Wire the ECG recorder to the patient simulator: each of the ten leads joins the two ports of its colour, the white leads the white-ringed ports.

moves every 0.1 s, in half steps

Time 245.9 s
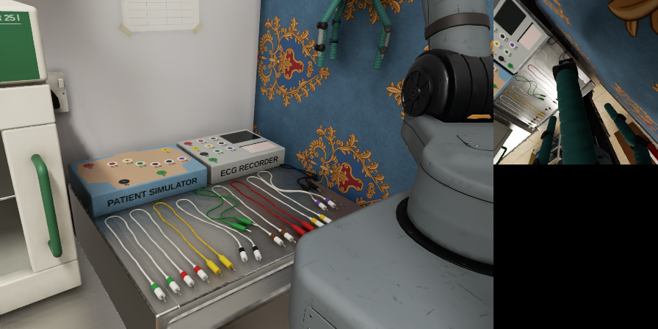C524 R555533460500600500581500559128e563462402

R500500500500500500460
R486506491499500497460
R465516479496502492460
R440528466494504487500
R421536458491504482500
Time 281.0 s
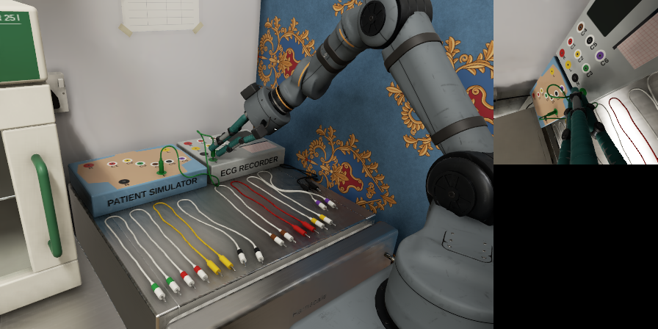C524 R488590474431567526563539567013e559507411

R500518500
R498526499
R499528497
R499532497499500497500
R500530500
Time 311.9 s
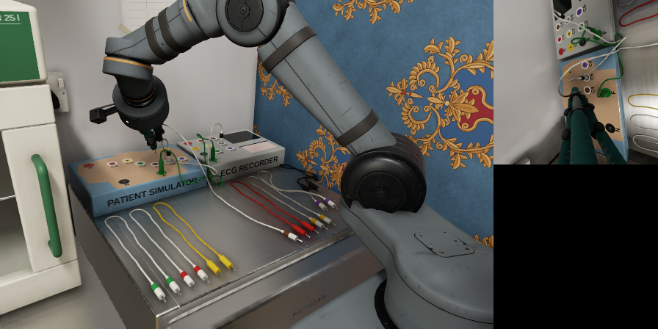C524 R451582461495571570589534471013e503505388

R500526500509502503500
R503514499
R501508498
hold
hold
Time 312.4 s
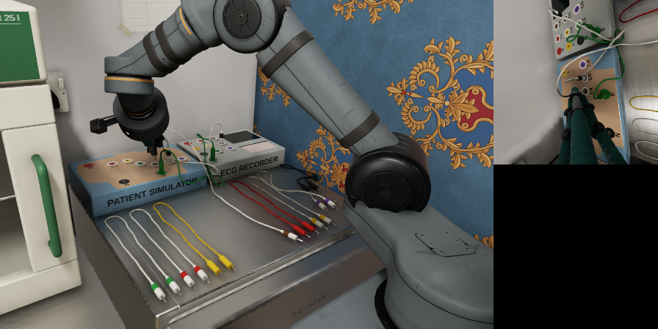C524 R450585461495570572589536472013e502507388

hold
hold
hold
hold
hold
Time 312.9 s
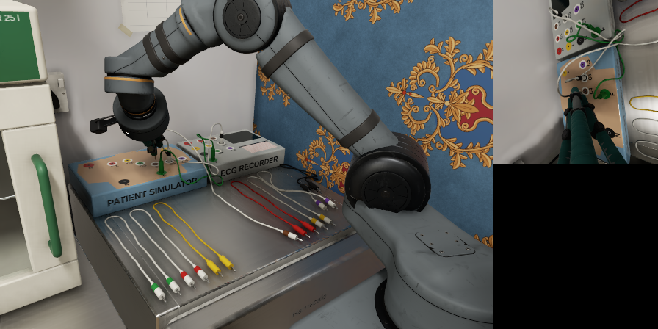C524 R450585461495570571589535472013e502507388

R501508498501500503500
R501514498502500505500
R500514500
R500514500
R500512500
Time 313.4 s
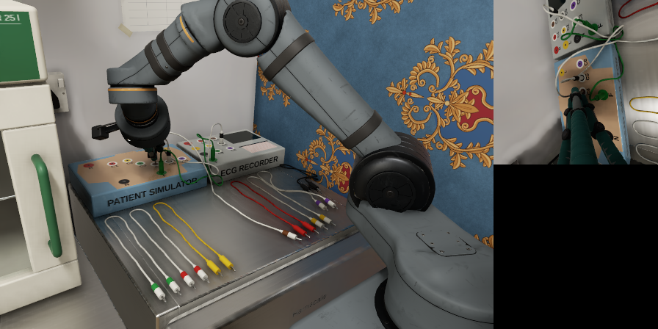C524 R450589461493569572588538472013e502509388

R500512500
hold
hold
hold
R502516501
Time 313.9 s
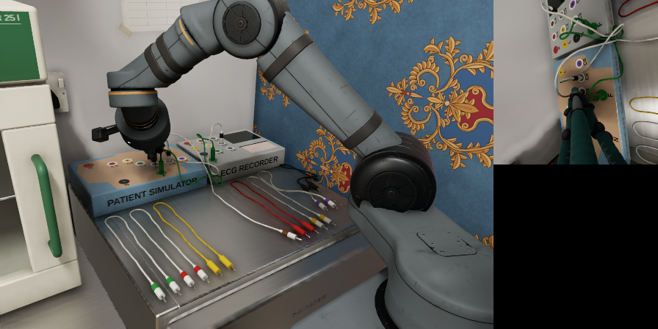C524 R450589461493568573588538472013e502509388

R502524501
R500526500
R498528499
R502528501
R504520501
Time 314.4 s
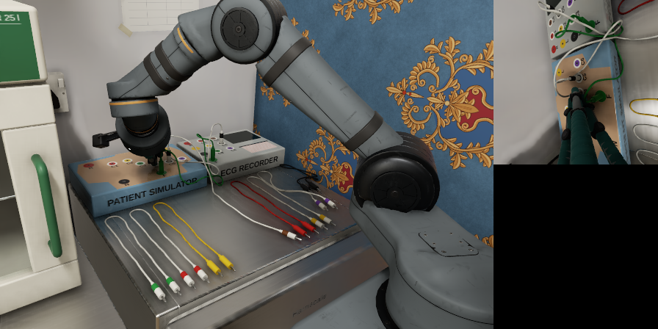C524 R450592461493567574588539473013e501511389

R503520503
R501518504
R499510502
R500500500
hold
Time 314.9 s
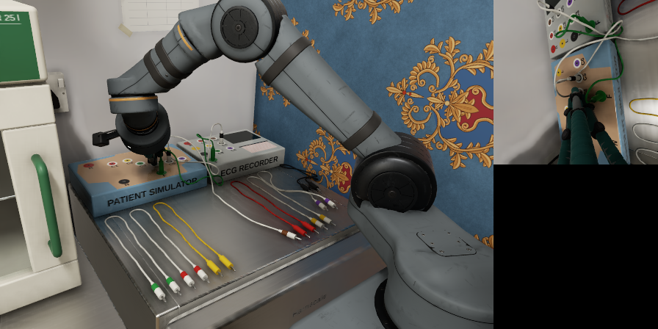C524 R450592461493569572588538472013e502511389

R502498501
hold
hold
hold
hold
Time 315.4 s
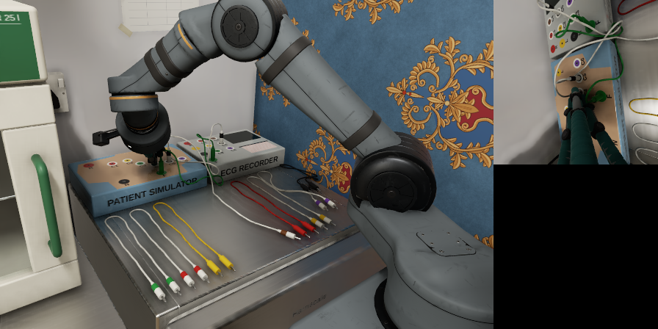C524 R450592461493569572588538472013e502510389

hold
hold
hold
hold
hold
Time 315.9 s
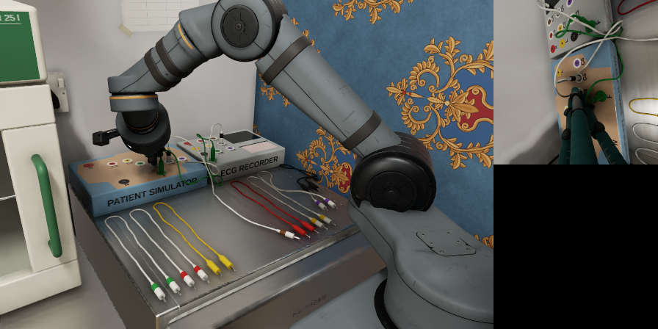C524 R450592461493569572588538472013e502510389

hold
hold
hold
hold
hold
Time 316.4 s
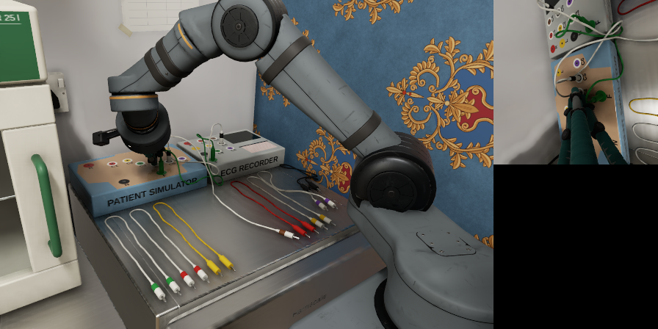C524 R450592461493569572588538472013e502510389

R500500500500500500510
R500500500500500500507
hold
R501500498
R501494492
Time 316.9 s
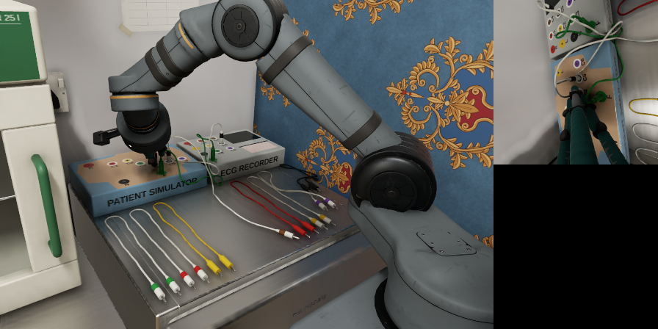C524 R451591461493569572588538472020e502510389

R504478482498498499500
R507464473493494495500
R514458465483488488500
R523458457476484483500
R533458452474482483500
